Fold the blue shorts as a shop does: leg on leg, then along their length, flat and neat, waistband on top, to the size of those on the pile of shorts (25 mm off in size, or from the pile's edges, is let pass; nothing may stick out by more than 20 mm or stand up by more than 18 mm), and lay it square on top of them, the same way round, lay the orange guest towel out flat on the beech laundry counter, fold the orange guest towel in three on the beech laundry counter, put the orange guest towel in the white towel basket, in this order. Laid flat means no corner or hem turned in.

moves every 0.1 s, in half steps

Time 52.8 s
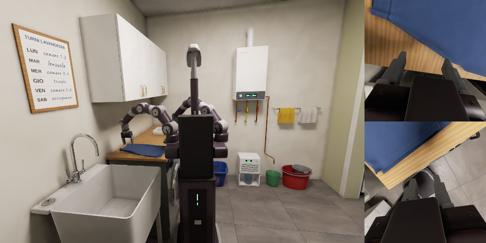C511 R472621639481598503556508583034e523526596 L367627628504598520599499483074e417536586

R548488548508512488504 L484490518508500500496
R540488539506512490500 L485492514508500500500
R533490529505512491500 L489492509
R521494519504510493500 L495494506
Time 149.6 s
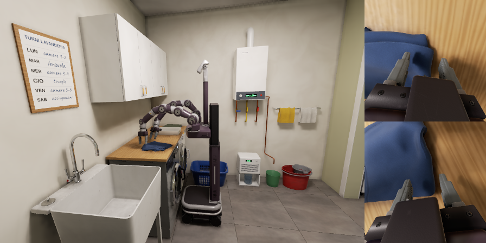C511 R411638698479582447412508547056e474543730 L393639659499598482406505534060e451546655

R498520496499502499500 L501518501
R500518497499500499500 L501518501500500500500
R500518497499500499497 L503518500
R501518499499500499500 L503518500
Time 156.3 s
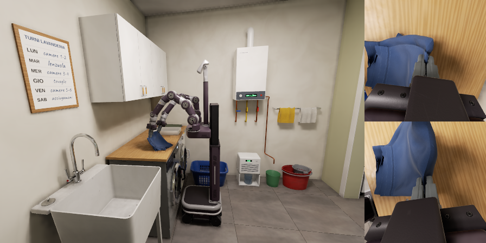C511 R429615690467581451407481532007e499521725 L415617651478597489407482533006e477512647

R531444490502496510500 L539442486503496508500
R529444488502496510500 L535444488503496508500
R528444490503496508500e540460501 L532444488503496508500e531482493
R524444492503496508500e533460500 L529446488502496507500e556470485
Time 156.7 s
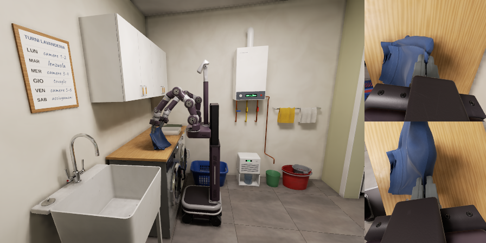C511 R435603688462579452408474530007e510513725 L422605648472596491408476530006e489504643

R521446492502494507500 L528446490502496507500e557472487
R522446490502494507500 L529446488502496507500
R522444490502496507500 L528442490502496507500
R522444490500496508500 L528442490502496507500
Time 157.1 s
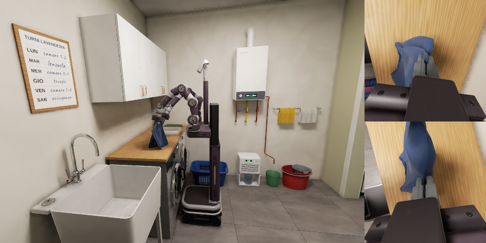C511 R439592686460578452409469526007e517507725 L428594646467594492409470527006e502498641

R522444490500496508500 L528442490503496508500
R519446490502496507500 L525446490502496510500
R518448492503496508500 L525450490502496507500
R517452493503496508500 L522452493502496507500
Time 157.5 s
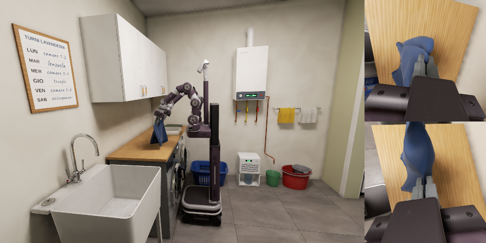C511 R443582684456576452410463524007e526502727 L433584644461592492410464524006e514495639

R514456494502496507500 L519456493502496507500
R512464495502496507500e513494504 L517464493502496507500e535488494
R510472495502496507500 L512472495502496507500
R507484498500498506500 L507484498
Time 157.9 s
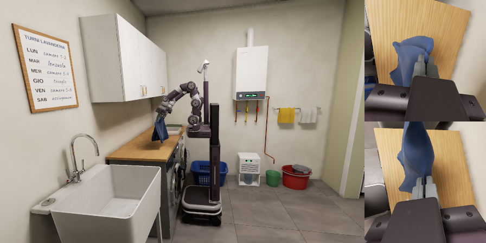C511 R445574683454575452411458521007e531500728 L436576642457590492411459521006e522493637

hold
hold
hold
hold
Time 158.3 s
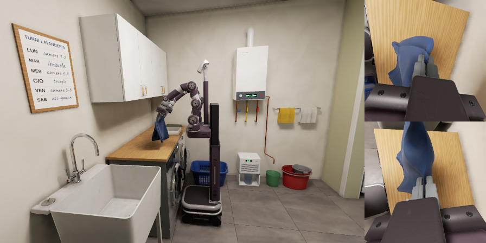C511 R446573683453574452412458520007e532499728 L436575642457590492411459521006e523493637

hold
hold
hold
hold
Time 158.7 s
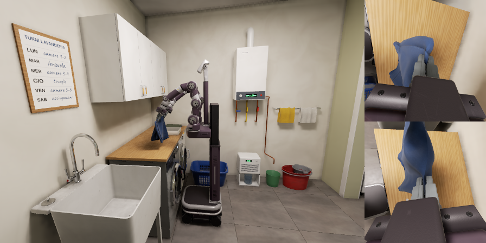C511 R446573683453574452412458520007e532499728 L436575642457590492411459521006e523493637

hold
hold
hold
hold
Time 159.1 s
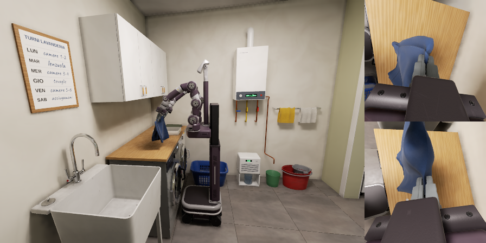C511 R446573683453574452412458520007e532499728 L436575642457590492411459521006e523493637

hold
hold
hold
hold
